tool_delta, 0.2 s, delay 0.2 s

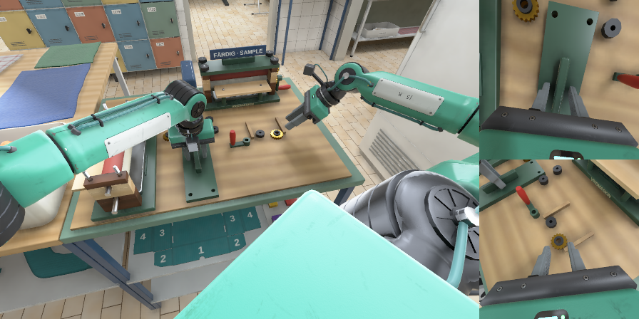R 158 463 588, -63 77 12, 18 -1 98, 33. L -128 495 475, -4 99 17, 98 0 22, 36. Base. Head -44 47. Camera 535, 0 74 68, 100 0 0

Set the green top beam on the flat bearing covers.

R500500500 L500500504500501500500 B500500500
